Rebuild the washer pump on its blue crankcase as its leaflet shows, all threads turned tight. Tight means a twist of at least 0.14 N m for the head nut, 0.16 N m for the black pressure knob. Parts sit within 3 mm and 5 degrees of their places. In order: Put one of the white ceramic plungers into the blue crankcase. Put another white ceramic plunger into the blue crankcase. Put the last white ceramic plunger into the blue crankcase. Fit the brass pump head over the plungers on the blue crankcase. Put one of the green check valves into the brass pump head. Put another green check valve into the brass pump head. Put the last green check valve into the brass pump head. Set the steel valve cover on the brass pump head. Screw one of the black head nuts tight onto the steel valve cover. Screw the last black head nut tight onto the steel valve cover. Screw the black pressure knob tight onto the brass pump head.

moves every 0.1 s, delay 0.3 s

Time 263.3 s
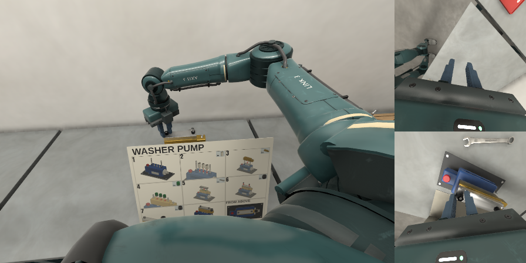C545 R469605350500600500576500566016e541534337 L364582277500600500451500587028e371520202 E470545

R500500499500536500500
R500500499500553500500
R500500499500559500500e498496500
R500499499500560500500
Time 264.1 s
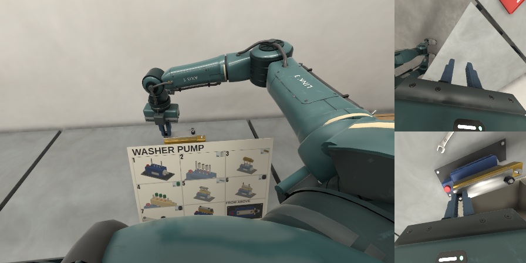C545 R469605350500600500599500484012e541534337 L364583277500600500451500587028e371520202 E470545

R499499499501560499500
R499499499500560500500
R499499500500560500500
R499499500500560500500
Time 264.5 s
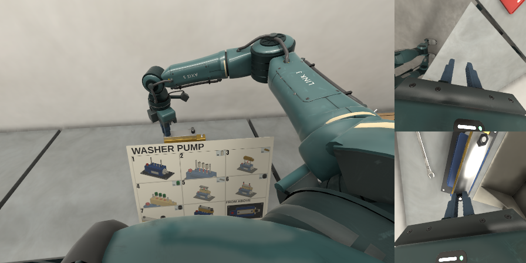C545 R469604350500600500551500414012e541530336 L364581277500600500451500587028e371520202 E470545

R499499500501561500500
R499499500501561500500e498492499
R499499500501560500500
R500499500500560500500
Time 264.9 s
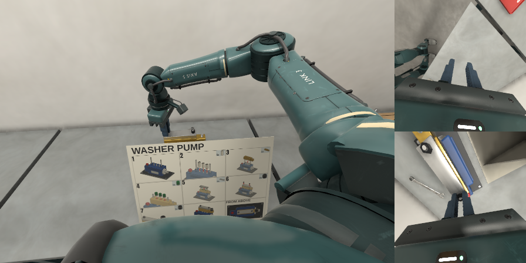C545 R469604350500600500467500406012e541530336 L364581277500600500451500587028e371520202 E470545

R500499500500560500500
R500499500501560499500
R500499500501560499500
R500499500501560500500e497493499
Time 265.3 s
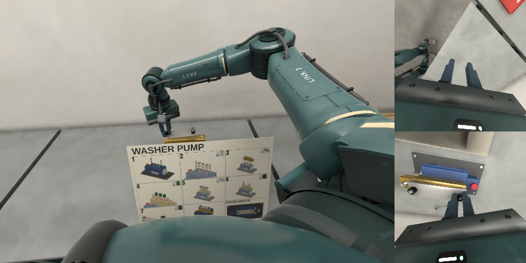C545 R469605350500600500406500465012e540528336 L364582277500600500451500587028e371520202 E470545

R500499500501560500500
R500499500501560499500
R500499500500560499500
R500498500500547500500e498491498
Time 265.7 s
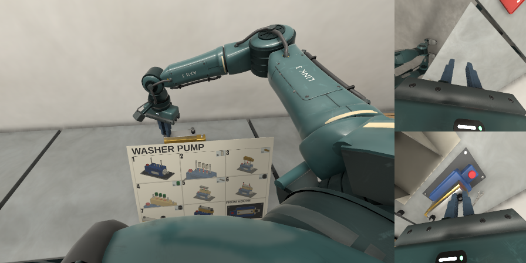C545 R469605350500600500419500559012e539526336 L364582277500600500451500587028e371520202 E470545

R500498500500524500500
hold
hold
hold
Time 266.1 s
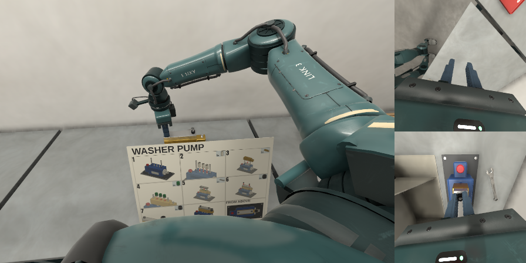C545 R469605350500600500475500597012e538524335 L364582277500600500451500587028e371520202 E470545

hold
hold
R500496500
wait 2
R500496500500500500510
R500496500500501499509
R501498499500500499500
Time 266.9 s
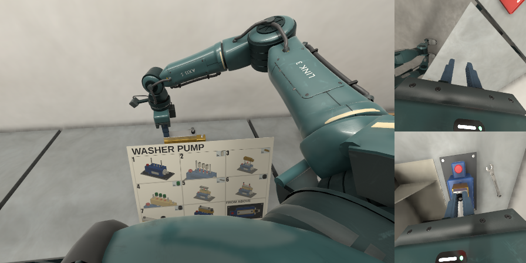C545 R469605349500600500481500598012e538523335 L364582277500600500451500587028e371520202 E470545

hold
R500502500500489500500
R500501500500467500500
R501501500500448500500
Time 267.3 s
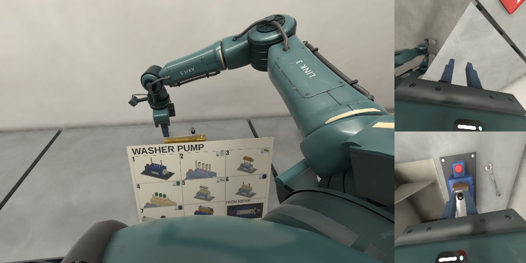C545 R469604350500600500481500598021e538523335 L364582277500600500451500587028e371520202 E470545

R501501500499441500500
R500500499499440500500
R500500500500440500500
R500500500500440500500
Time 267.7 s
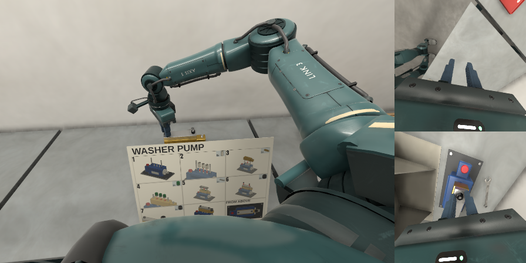C545 R469604350500600500434500575021e539524336 L364582277500600500451500587028e371520202 E470545

R500501500500440500500
R500500500499440500500e502501500
R500500500499440500500
R500500500500440500500
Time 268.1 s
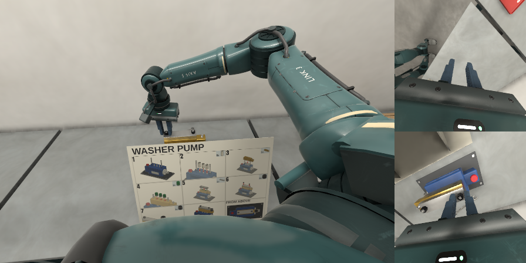C545 R469604350500600500400500498021e540527336 L364582277500600500451500587028e371520202 E470545

R500500500500440500500
R500500500499440500500
R500500500499440500500
R500500500500440501500
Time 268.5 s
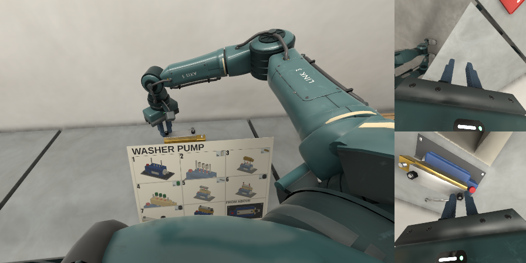C545 R469604350500600500437500422021e540529336 L364582277500600500451500587028e371520202 E470545

R500500500500440501500e502500500
R500500500499440500500
R500500500499440499500
R500500500500439500500
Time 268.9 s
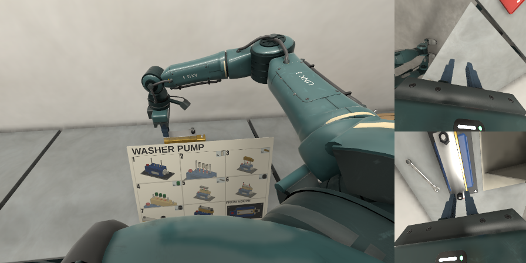C545 R469604350499600500519500402021e541531337 L364582277500600500451500587028e371520202 E470545

R500500500500439501500
R500500499499440500500
R500500500500440500500
R500500500500440500500e500499500
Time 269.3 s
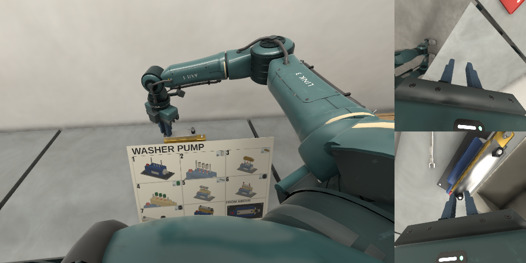C545 R469604350500600500588500452021e541532337 L364582277500600500451500587028e371520202 E470545

R500500500500440500500
R500500500499451500500
R500500500499474500500
hold
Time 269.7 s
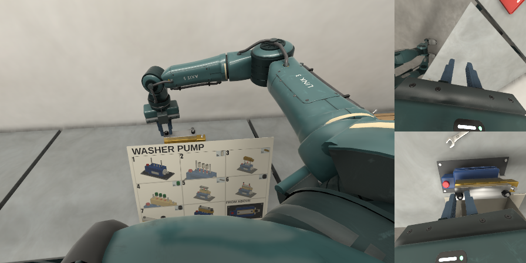C545 R469604350500600500589500546021e542533337 L364582277500600500451500587028e371520202 E470545

R500500500
hold
hold
hold
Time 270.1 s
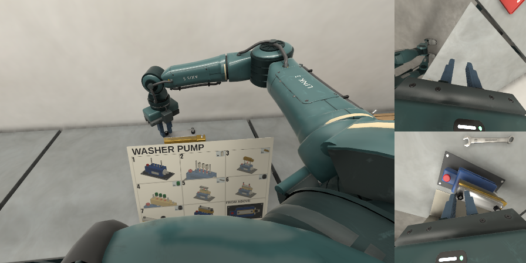C545 R469604350500600500576500565021e542534337 L364582277500600500451500587028e371520202 E470545

R500502500
hold
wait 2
R500500500500500500479
hold
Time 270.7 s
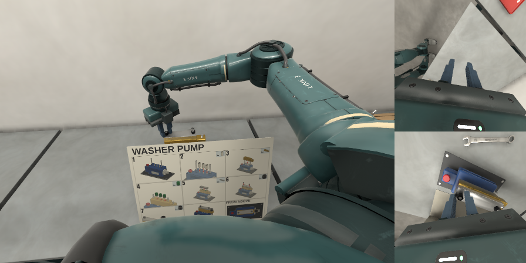C545 R469605350500600500576500565021e542534337 L364582277500600500451500587028e371520202 E470545

hold
hold
R500500500500507500500
R500500500501528500500
R500500500501549500500
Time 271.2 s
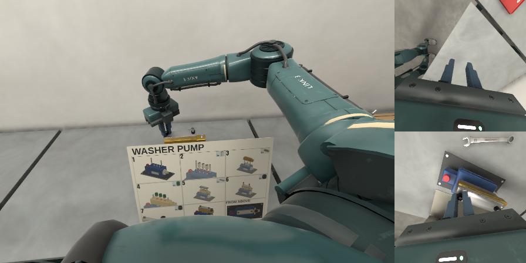C545 R469605350500600500576500565012e542534337 L364582277500600500451500587028e371520202 E470545

R500500500500558500500
R500500500500560500500e497496500
R500500500500560500500
R500500500500560499500
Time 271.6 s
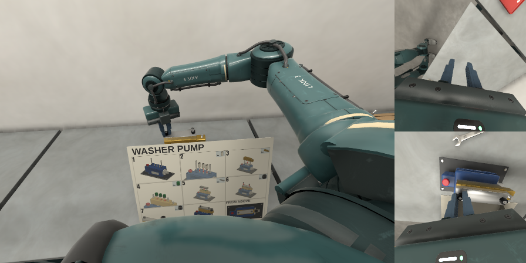C545 R469605350500600500595500533012e542534337 L364582277500600500451500587028e371520202 E470545

R500500500500560499500
R500500500501560499500e499494499
R500500500501560499500
R500500500500560499500
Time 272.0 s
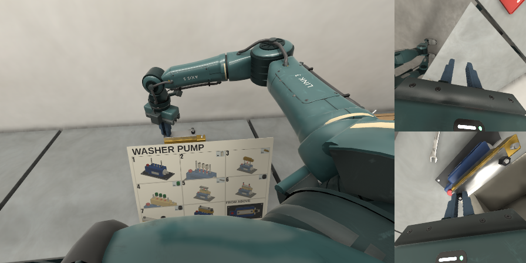C545 R469605350500600500580500440012e541533337 L364582277500600500451500587028e371520202 E470545

R500500500500560499500
R500500500501560499500
R500500500501560499500e498494499
R500500500500560499500
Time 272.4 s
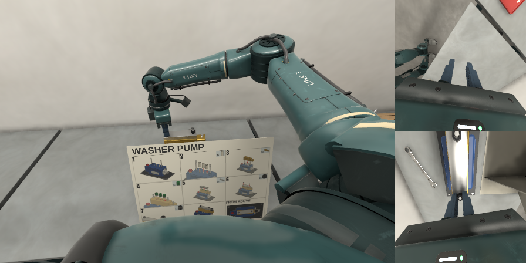C545 R469604350499600500516500401012e541531337 L364582277500600500451500587028e371520202 E470545

R500500500500560500500
R500500500501560499500
R500500500501560499500
R500500500500560500500e497493499
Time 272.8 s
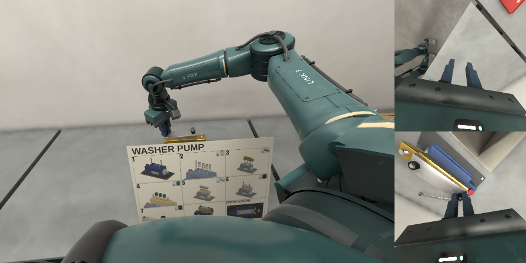C545 R469604350500600500427500432012e540529336 L364582277500600500451500587028e371520202 E470545

R500499500501560500500
R500499500501561500500
R500499500500560500500
R500499500500560499500
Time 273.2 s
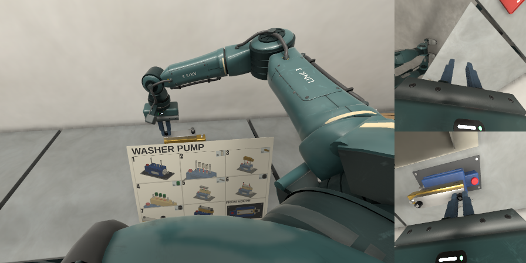C545 R469604350500600500400500501012e540528336 L364582277500600500451500587028e371520202 E470545

R500499500500560499500
R500499500500553499500
R500499500500531499500
R500499500500511499500
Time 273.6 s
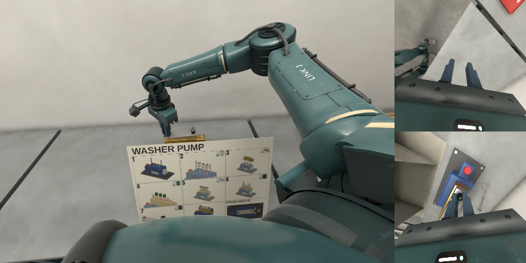C545 R469605350500600500437500577012e539526336 L364582277500600500451500587028e371520202 E470545

hold
hold
hold
R500499500500500500510
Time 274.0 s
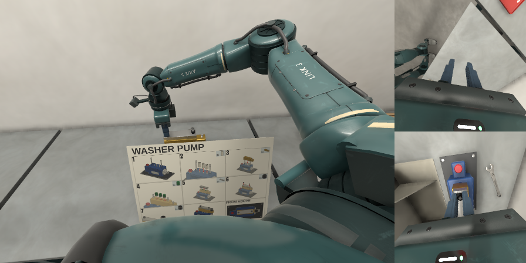C545 R469605350500600500481500598012e539525336 L364582277500600500451500587028e371520202 E470545

R500499500500500500509
hold
hold
R500501500500499499500
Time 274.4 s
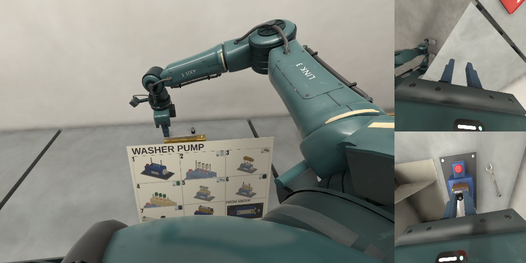C545 R469604350499600500482500598021e539525336 L364582277500600500451500587028e371520202 E470545

R500501500500483499500e498497499
R500500499500459500500
R500499500500444501500
R501500500500441500500
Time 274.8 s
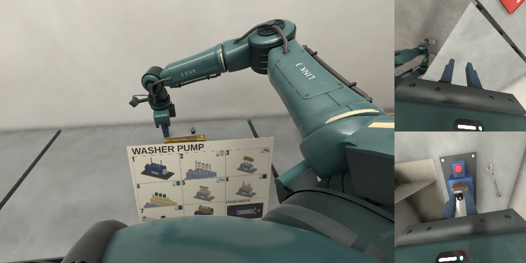C545 R469604350500600500479500598021e539525336 L364582277500600500451500587028e371520202 E470545

R500501500500440500500
R499500500499440500500
R500500500499440500500
R500500500500440500500
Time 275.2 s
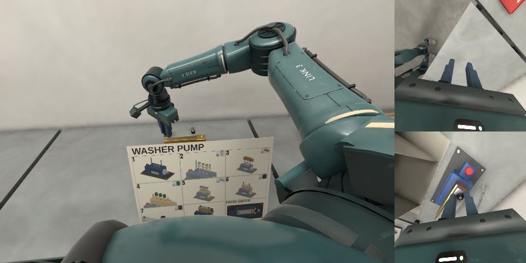C545 R469604350500600500410500544021e539527336 L364582277500600500451500587028e371520202 E470545

R500500500500440500500e502501500
R500500500500440500500
R500500500500440500500
R501501500499440500500
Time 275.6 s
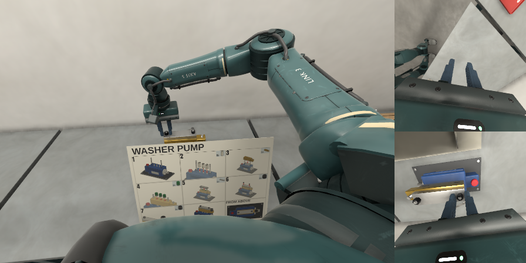C545 R469604350500600500408500460021e540529336 L364582277500600500451500587028e371520202 E470545

R500500500499440500500
R500500500499440501500
R500500500500440500500e501500500
R500500500500440500500
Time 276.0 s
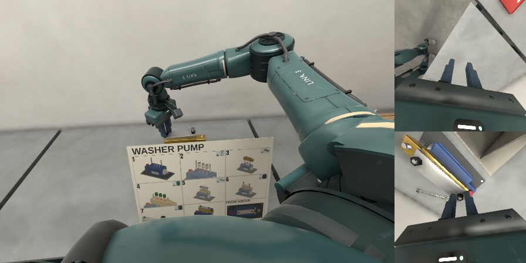C545 R469604350500600500472500404021e541531337 L364582277500600500451500587028e371520202 E470545

R499500500500440500500
R500500500499440500500
R500500500499440500500
R500500500499440500500
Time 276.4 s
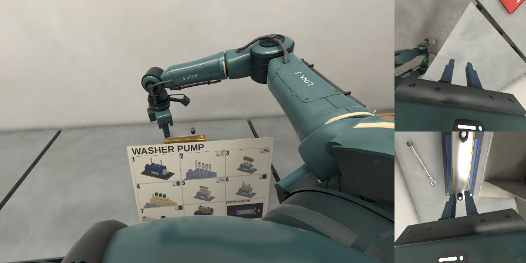C545 R469605350500600500546500411021e541531337 L364582277500600500451500587028e371520202 E470545

R500500500500440500500e501501500
R500500500500440500500
R500500500499439500500
R501500500499440500500
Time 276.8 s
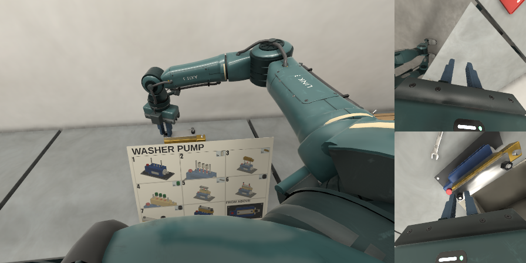C545 R469605350500600500599500489021e541533337 L364582277500600500451500587028e371520202 E470545

R500500501500457500500
R500500500500481500500
hold
hold
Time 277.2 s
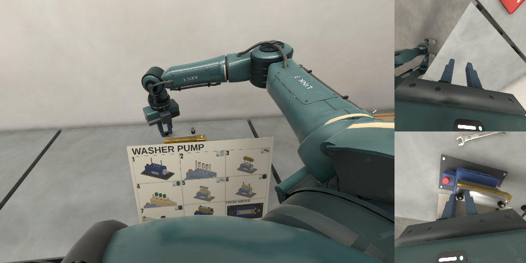C545 R469604350500600500581500559021e542534337 L364582277500600500451500587028e371520202 E470545

R500500500500500500479
hold
hold
hold
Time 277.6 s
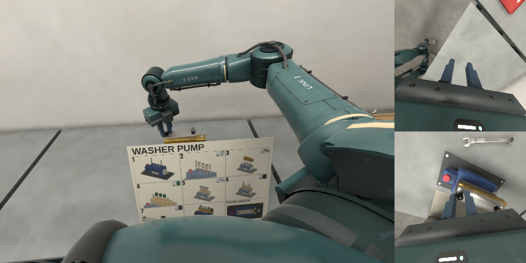C545 R469604350500600500576500565021e542535337 L364582277500600500451500587028e371520202 E470545

R500500500500501500500
R500500500500517500500e498497500
R500500500500540500500
R500500500501554500500
R500500500501558500500
